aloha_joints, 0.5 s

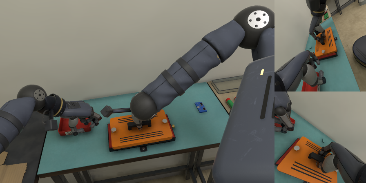R joints 126 -1 -117 107 85 -74 123, 466 49 52, 0 0 -100, 96 -30 0, 7, tips 15 36 124, 24 58 125, 6 58 124, -10 40 63, -21 39 57. L joints 107 60 -104 98 126 -63 -51, 507 224 66, 0 -1 -100, -16 99 -1, 11, tips 17 -29 107, 17 -66 108, 6 -44 74, -10 -40 66, -21 -39 60. Torso joints 564. Base. Camera 19 194 608, 72 -24 -65, -36 -93 -6
[1.864, 1.051, -1.822, 1.716, 2.204, -1.102, -0.891, 0.12, 0.017, -0.029, 0.107, 0.017, -0.066, 0.108, 0.006, -0.044, 0.074, -0.010, -0.040, 0.066, -0.021, -0.039, 0.060, 2.197, -0.009, -2.038, 1.873, 1.483, -1.294, 2.139, 0.07, 0.015, 0.036, 0.124, 0.024, 0.058, 0.125, 0.006, 0.058, 0.124, -0.010, 0.040, 0.063, -0.021, 0.039, 0.057, 0.564, 0.000, 0.000, 0.000]

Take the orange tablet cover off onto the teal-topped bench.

[1.864, 1.050, -1.822, 1.716, 2.204, -1.101, -0.890, 0.10, 0.017, -0.029, 0.105, 0.018, -0.061, 0.107, 0.006, -0.044, 0.075, -0.010, -0.040, 0.066, -0.021, -0.039, 0.060, 2.202, -0.004, -2.035, 1.874, 1.487, -1.297, 2.133, 0.00, 0.018, 0.060, 0.113, 0.021, 0.045, 0.120, 0.005, 0.048, 0.119, -0.010, 0.040, 0.058, -0.021, 0.040, 0.054, 0.564, 0.000, 0.000, 0.000]
